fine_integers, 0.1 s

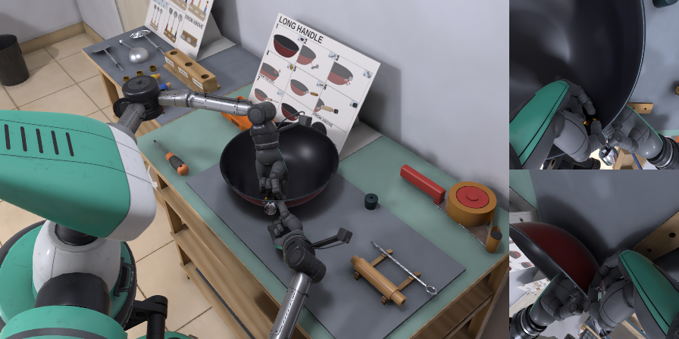R 485 219 84, -31 91 28, 14 33 -93, 0, tips 19 36 106, 19 55 108, 6 45 63, -10 43 56, -22 41 51. L 485 223 83, -11 -92 -37, -21 -35 91, 4, tips 19 -33 106, 18 -61 108, 6 -44 70, -10 -41 61, -22 -40 56. Base. Camera 425 -585 952, 1 73 -68, 99 -9 -8
48493,21910,8443,-12390,-3612,714,0,1877,3615,10633,1859,5496,10833,628,4456,6278,-1027,4304,5632,-2179,4134,5100,48548,22286,8268,19341,-2814,387,407,1880,-3321,10612,1826,-6060,10779,637,-4395,7044,-997,-4116,6082,-2172,-3962,5568,0,0,0

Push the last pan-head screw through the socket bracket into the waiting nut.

48490,21893,8441,-12397,-3614,718,19,1877,4415,10234,2059,4596,10333,623,4461,6347,-1046,4333,5645,-2092,4138,5173,48562,22158,8516,19598,2032,-2937,354,1735,-3306,10613,1818,-6016,10787,635,-4383,7302,-997,-3916,6482,-2072,-3862,5968,-3,-5,-4
